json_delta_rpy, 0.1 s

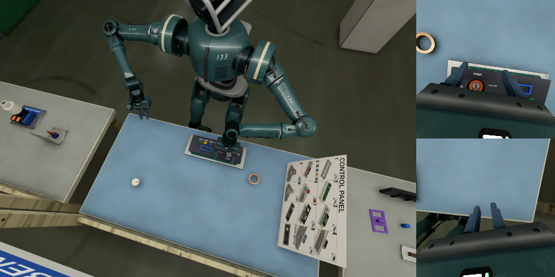R 367 -294 925, 31 14 -94, 44 -90 0, 24. L 404 209 910, 36 3 -93, 9 -100 0, 76. Base. Camera 703 277 1873, -35 -18 -92, -41 91 -2

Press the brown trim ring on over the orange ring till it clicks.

{"base": {"forward": 4.5, "left": 9.8, "turn_left": 2.5}}
